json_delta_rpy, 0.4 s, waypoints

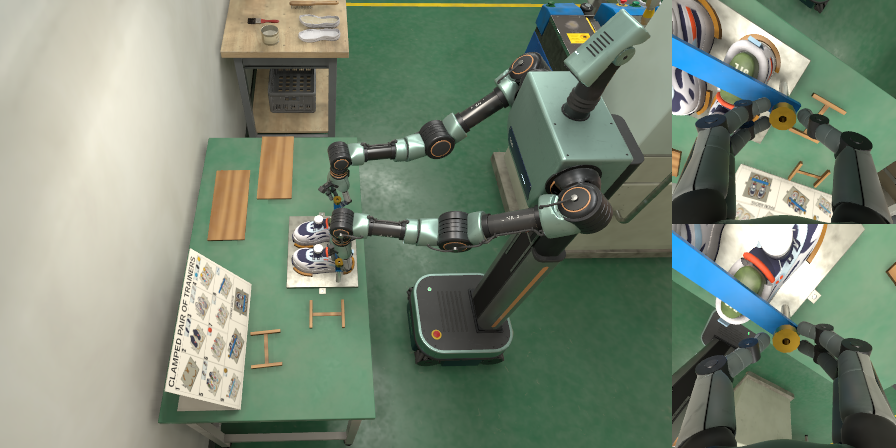R 630 -130 1018, 0 0 -100, 65 -76 0, 30, tips 0 -24 145, 12 23 147, -12 23 146. L 631 124 1017, 0 0 -100, -44 90 0, 29, tips 0 24 145, 12 -23 146, -12 -22 146. Base. Camera 689 819 2323, -3 -54 -84, -100 3 2

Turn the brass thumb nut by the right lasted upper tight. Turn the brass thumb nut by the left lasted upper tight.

{"right": {"position": {"x": -1.0, "y": -1.1, "z": -0.6}, "rotation": {"roll": 0.1, "pitch": 0.1, "yaw": 51.3}, "grip": 0.23, "thumb": {"thumb_x": 0.0, "thumb_y": 0.8, "thumb_z": -0.1}, "index": {"index_x": 0.0, "index_y": 0.1, "index_z": -0.1}, "middle": {"middle_x": 0.0, "middle_y": -0.4, "middle_z": -0.1}}, "left": {"position": {"x": -0.8, "y": -0.2, "z": -0.5}, "rotation": {"roll": 0.1, "pitch": 0.1, "yaw": 51.3}, "thumb": {"thumb_x": 0.0, "thumb_y": 0.4, "thumb_z": 0.0}, "index": {"index_x": 0.0, "index_y": 0.8, "index_z": -0.1}, "middle": {"middle_x": 0.0, "middle_y": 0.6, "middle_z": -0.1}}, "base": {"forward": -0.2, "left": 0.1, "turn_left": 0.0}}
